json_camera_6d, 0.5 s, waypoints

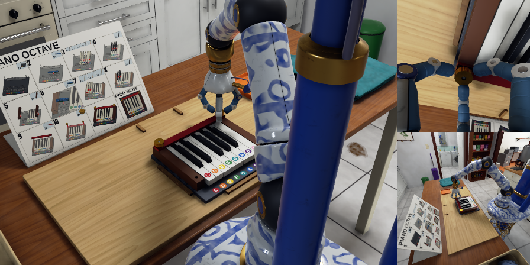R 60 -52 1245, 2 81 59, -89 28 -35, 31, tips 0 -24 132, 21 12 133, -20 12 132. Base. Camera 765, -2 -81 -59
{"arm": {"position": [0.060, -0.052, 1.245], "rotation": [0.448, 0.522, -0.726, -0.894, 0.281, -0.349], "gripper": 0.031, "thumb": [0.000, -0.024, 0.132], "index": [0.021, 0.012, 0.133], "middle": [-0.020, 0.012, 0.132]}, "base": [0.000, 0.000, 0.000]}

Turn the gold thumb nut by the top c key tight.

{"arm": {"position": [0.060, -0.051, 1.245], "rotation": [1.000, 0.004, -0.030, -0.027, 0.593, -0.805], "gripper": 0.020, "thumb": [0.000, -0.018, 0.132], "index": [0.015, 0.008, 0.133], "middle": [-0.014, 0.009, 0.132]}, "base": [0.000, 0.000, 0.000]}
